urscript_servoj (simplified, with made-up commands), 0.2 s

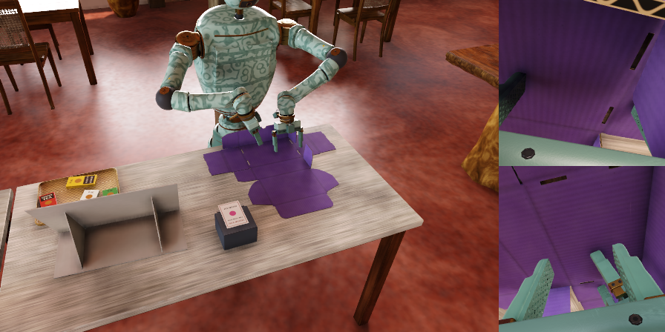R joints 78 35 -77 106 106 -90 6, 475 -74 111, 3 34 -94, -100 4 -2, 62. L joints 97 23 -120 108 77 -73 114, 471 85 17, 30 -2 -95, 8 100 0, 110. Torso joints 287. Base. Camera 1662 -607 1020, -71 30 -63, 38 92 1
right: servoj([1.3552, 0.6189, -1.3418, 1.8439, 1.8456, -1.5737, 0.1032])
right: rq_move(111)
left: servoj([1.6882, 0.4035, -2.0857, 1.8849, 1.3516, -1.2675, 1.9860])
left: rq_move(1)
set_torso([0.287])
set_base([0.000, 0.000, 0.0000])

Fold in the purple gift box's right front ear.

right: servoj([1.4317, 0.7305, -1.4237, 2.0617, 1.8974, -1.6924, 0.2993])
left: servoj([1.6765, 0.4112, -2.0886, 1.8929, 1.3134, -1.2610, 2.0110])
left: rq_move(0)
set_base([0.000, 0.000, -0.0003])
